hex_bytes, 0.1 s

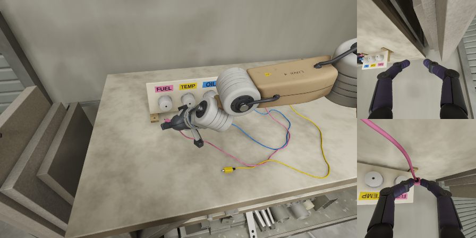R -27 389 440, -45 65 62, -81 0 -58, 8, tips 0 -11 145, 0 14 146. L -440 279 272, 12 65 75, -99 1 15, 29, tips 0 23 146, 0 -22 147. Base. Head -11 40. Camera 489, 0 65 76, 100 0 0

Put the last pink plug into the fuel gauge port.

7D87DD8528A580088FFFE8008008008007F37F9800800800800800800C4D800800800800800800800800800800800
